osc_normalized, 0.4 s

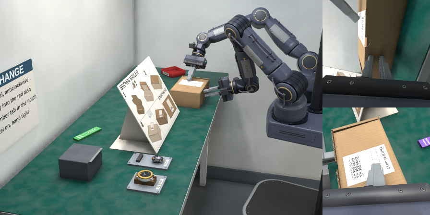R 593 78 96, 4 66 -75, 100 -5 1, 0. L 469 138 57, 92 22 -31, -30 -7 -95, 13. Base. Camera -223 1899 766, 44 -81 -39, -88 -48 0

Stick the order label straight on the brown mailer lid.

[-0.313, -0.083, -0.006, 0.000, 0.000, 0.000, 1.00, 0.000, 0.000, 0.000, 0.000, 0.000, 0.000, 0.76, 0.000, 0.000, 0.000]
